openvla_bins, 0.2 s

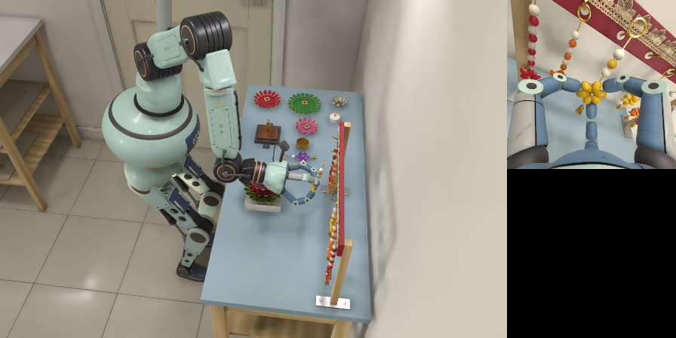R 175 45 1281, 98 22 4, -14 73 -67, 36, tips 0 -26 132, 22 13 132, -23 13 132. Base. Camera 1145, -1 -68 -73

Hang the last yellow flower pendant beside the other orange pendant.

134 129 128 128 128 128 38 128 128 127 128 128 128 128 128 128 128 128 128
